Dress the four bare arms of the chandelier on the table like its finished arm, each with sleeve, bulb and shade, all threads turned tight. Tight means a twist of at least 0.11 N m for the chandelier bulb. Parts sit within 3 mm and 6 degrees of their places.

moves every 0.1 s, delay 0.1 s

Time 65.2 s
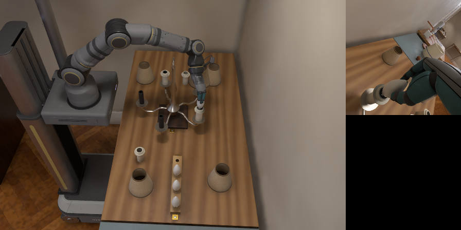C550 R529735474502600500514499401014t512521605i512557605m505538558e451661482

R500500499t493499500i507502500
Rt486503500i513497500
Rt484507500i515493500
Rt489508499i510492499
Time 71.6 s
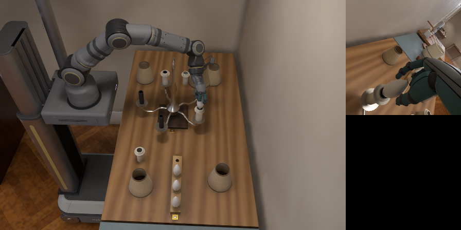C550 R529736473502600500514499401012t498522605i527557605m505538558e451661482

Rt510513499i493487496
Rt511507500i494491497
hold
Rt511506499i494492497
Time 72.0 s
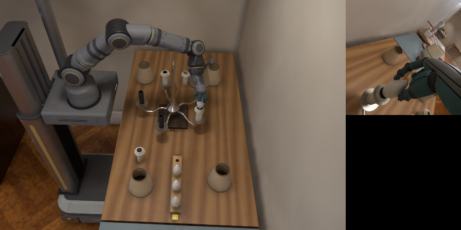C550 R530736473502600500514499401003t499529605i526551605m505538558e451661482

Ri493492497
Rt512508498i493492497
Rt512509497i492491496
Rt512510496
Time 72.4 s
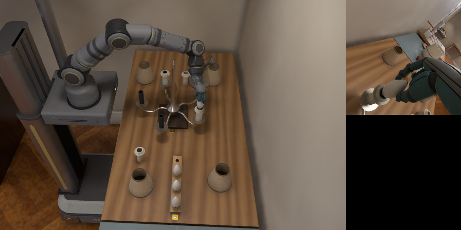C550 R529735473502600500514499401008t503525605i522554605m505538558e451661482

Rt511512496i494490496
Rt509513496i497489497
Rt505500500i497502500
Rt503497500i499505500
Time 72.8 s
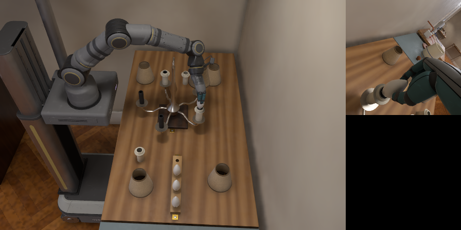C550 R529736473502600500514499401013t511522605i513556605m505538558e451661482

Rt502496500i499505500
Rt497497500i503504500
Rt490500500i510500500
Rt485505500i515495500
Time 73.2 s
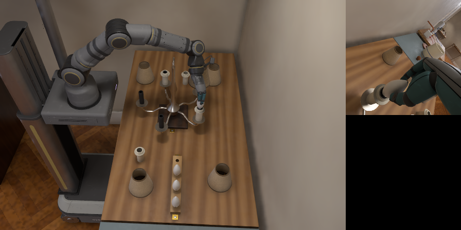C550 R530736473502600500514499401019t513518605i512561605m505538558e451661482

Rt485508499i514493500
Rt493509499i507492499
Rt502511500i499490499
Rt509513499i494488497
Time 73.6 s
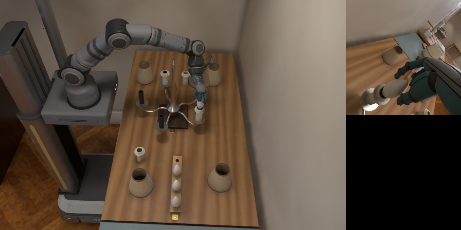C550 R529736473502600500514499401010t497524605i528555605m505538558e451661482

Rt511509500i493490498
R500500500
Rt510506499i494492497
Rt511507499i494492497
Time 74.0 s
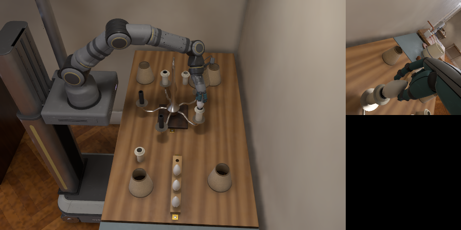C550 R529735473502600499514499401004t500528605i525552605m505538558e451661482

Rt511507498i493492496
Rt512508497i493491496
Rt512510497i493491496
Rt512511497
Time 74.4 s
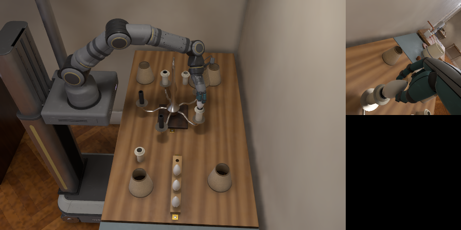C550 R529735473502600499514499401009t503525605i521554605m505538558e451661482

hold
Rt505500499i497501500
Rt504498499i498503500
Rt503496499i498505500
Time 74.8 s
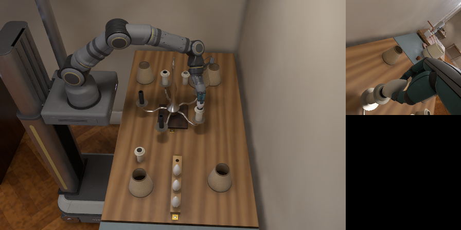C550 R529736473502600500514499401013t511522605i514557605m505538558e451661482

Rt500497500i501504500
Rt493498500i507502500
R500500499t486503500i513497500
Rt484507500i515493500
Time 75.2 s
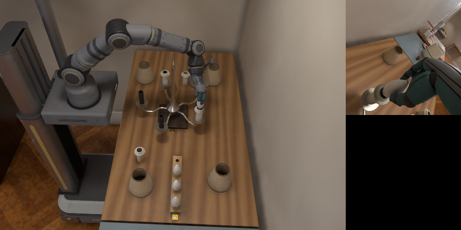C550 R530736474502600500514499401019t513518605i513561605m505538558e451661482

Rt489509500i510492500
Rt498510500i502491499
Rt507513500i495489498
Rt510513499i493488497
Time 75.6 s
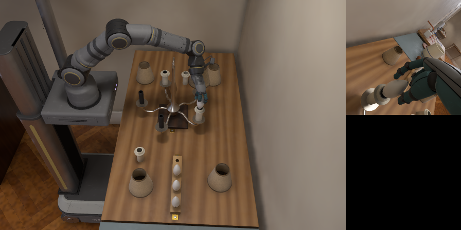C550 R530736473502600500514499401008t497525605i528553605m505538558e451661482

Rt510507500i494491498
Rt510506499i494492497
Rt511506499i494492497
Rt511507498i493492496
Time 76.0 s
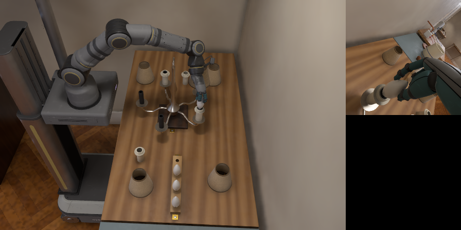C550 R530736473502600499514499401005t500528605i525552605m505538558e451661482

Rt512508497i493492496
Rt512509497i493491496
Rt512511497i494490497
Rt511512497i496489497
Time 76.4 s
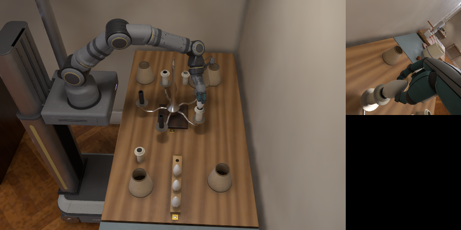C550 R529736473502600499514499401011t506523605i519555605m505538558e451661482

Ri498489497
Rt504499500i498502500
Rt502496499i498505500
Rt501496499i499505500
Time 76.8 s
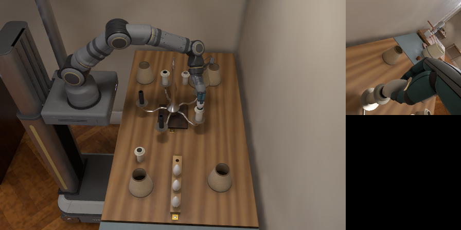C550 R529736473502600499514499401013t513522605i513556605m505538558e451661482

Rt495498500i504503500
Rt488501500i511499500
Rt484506500i515495500
Rt486508499i513493500
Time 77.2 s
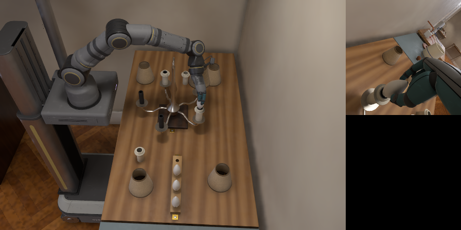C550 R530736473502600500514499401019t511518605i514561605m505538558e451661482

Rt495509499i506492499
Rt504511500i498489498
Rt510513500i493487497
Rt511508500i494490497
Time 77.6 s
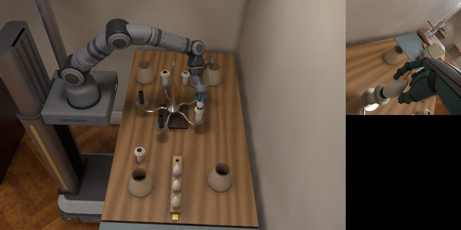C550 R530736473502600500514499401005t498527605i528552604m505538558e451661482

Ri494492498
Rt511506499i494492497
Ri493492497
Rt512508498i493492496
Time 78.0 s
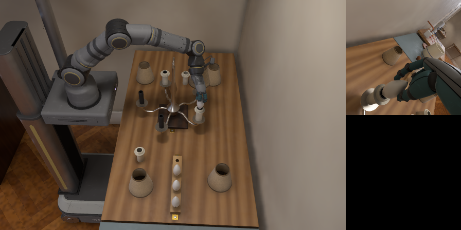C550 R530736473502600500514499401005t501527605i525552605m505538558e451661482

Rt512509497i493492496
Rt512510496i494491496
Rt512511497i495490497
Rt511512497i496489497
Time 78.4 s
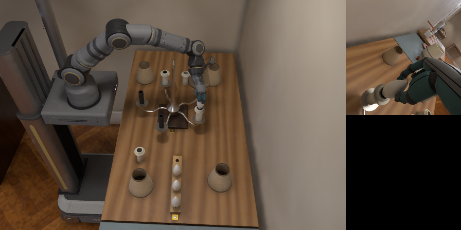C550 R530736473502600500514499401010t505524605i518555605m505538558e451661482

Rt508499500i496502500
Rt507496500i497505500
R501500500t506495500i498506500
Rt500497500i501504500
